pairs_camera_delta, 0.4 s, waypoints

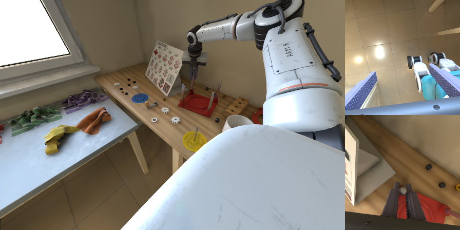R 134 -245 742, 12 40 91, 96 19 -21, 15. L -323 214 0, 0 73 68, 70 -49 52, 128. Base. Head -46 43. Camera 464, 0 -73 -68

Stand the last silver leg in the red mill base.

R: position x=+0 y=+7 z=+7 rotation rx=+0.0 ry=-0.1 rz=+0.0 grip=-15 | L: position x=+0 y=+0 z=+0 | base forward=+0 left=+0 turn_left=+0.0 | head pan=+0.1 tilt=+0.0
